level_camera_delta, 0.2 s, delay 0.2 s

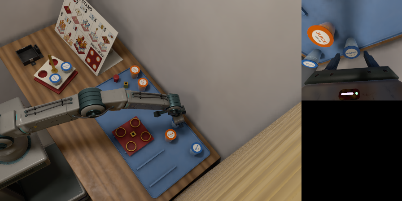R 289 1243 561, 33 94 11, -29 0 96, 75. Base. Camera 1330, 10 88 46, 99 -12 0

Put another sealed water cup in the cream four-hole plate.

R501515500500500500500 B500500500
